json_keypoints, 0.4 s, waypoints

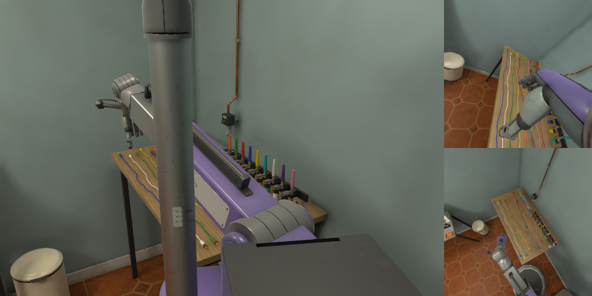R 666 330 329, 0 0 -100, 100 0 0, 93, tips 15 -10 122, 21 103 119, 4 105 123, -13 105 119, -28 101 98. Base. Camera -505 160 742, 92 -11 -36, -12 -99 0
{"arm": {"points": [665.9, 330.1, 448.9, 609.3, 330.0, 328.9, 722.4, 330.0, 328.9], "thumb": [14.8, -9.7, 122.0], "index": [21.3, 103.4, 119.1], "middle": [3.9, 105.1, 122.9], "ring": [-12.6, 105.4, 119.5], "little": [-28.4, 101.5, 98.4]}, "base": [0.0, 0.0, 0.000]}

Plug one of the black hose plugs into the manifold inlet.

{"arm": {"points": [666.6, 331.0, 449.3, 610.0, 330.9, 329.3, 723.1, 330.9, 329.2]}, "base": [5.0, 102.6, -0.131]}
